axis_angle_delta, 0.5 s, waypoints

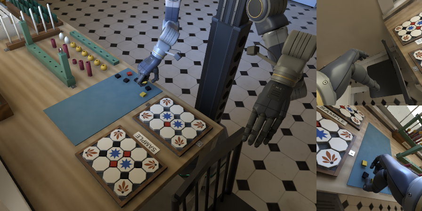R 347 -91 30, 0 0 -100, 98 -19 0, 19, tips 17 23 107, 17 71 108, 7 43 74, -10 41 66, -21 39 60. L 422 420 231, 0 0 -100, -98 -19 0, 96, tips 15 12 123, 21 -106 124, 4 -106 125, -13 -107 122, -28 -104 102. Base. Camera 952 539 741, -53 -49 -69, -71 71 4

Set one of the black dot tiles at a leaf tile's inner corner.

right position: 0.0 0.0 -2.6; rotation: -0.61 -0.54 0.58 0.5; gripper: 1.9; thumb: 0.0 0.0 0.0; index: 0.0 0.0 0.0; middle: 0.0 0.0 0.0; ring: 0.0 0.0 -0.1; little: 0.0 0.0 0.0
left position: 0.0 0.0 0.0
base: 0.0 0.0 0.0
